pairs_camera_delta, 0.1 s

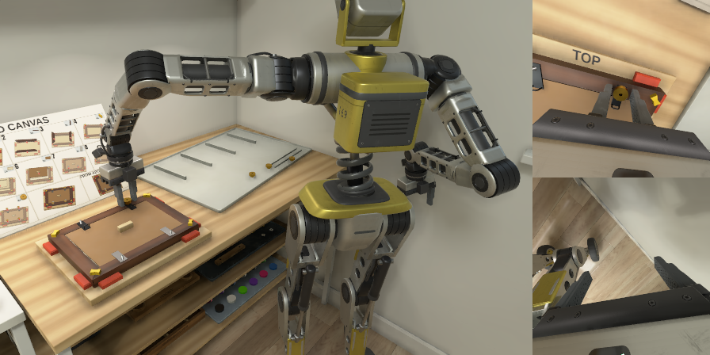R 511 100 1262, 16 86 48, 94 -29 20, 110. L -412 65 1088, -4 88 46, 61 -35 71, 33. Base. Camera 637, 4 -89 -46

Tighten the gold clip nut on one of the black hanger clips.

R: position x=+0 y=+0 z=+0 | L: position x=+0 y=+0 z=-1 rotation rx=+0.3 ry=-0.1 rz=-0.1 grip=+5 | base forward=+0 left=+0 turn_left=+0.0
